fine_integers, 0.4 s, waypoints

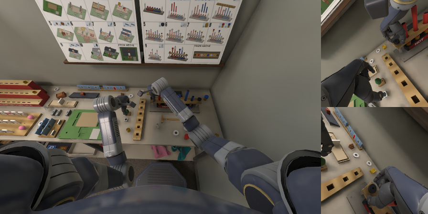R 576 77 116, 0 0 -100, 91 42 0, 28, tips 15 17 124, 15 77 125, 6 43 74, -10 40 66, -21 39 60. L 464 224 134, 0 0 -100, -100 -1 0, 39, tips 15 -9 124, 15 -84 126, 6 -43 75, -10 -40 66, -22 -40 59. Base. Camera 105 3 700, 56 2 -83, 3 -100 0
57598,7671,11586,16840,26493,44,2783,1495,1702,12441,1489,7654,12520,616,4315,7381,-1011,4029,6576,-2133,3896,5951,46429,22424,13412,-22301,22116,14,3949,1493,-923,12440,1544,-8420,12554,621,-4324,7452,-977,-4036,6567,-2151,-3953,5930,0,0,0

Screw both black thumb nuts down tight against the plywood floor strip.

57554,7652,12020,16841,26484,23,2823,1512,1704,12446,1557,7656,12509,665,4407,7327,-1017,4023,6565,-2103,3911,5949,46416,22428,13375,-22301,22121,21,3740,1496,-1180,12441,1542,-8171,12555,624,-4327,7376,-983,-4051,6570,-2132,-3953,5943,-3,2,-1
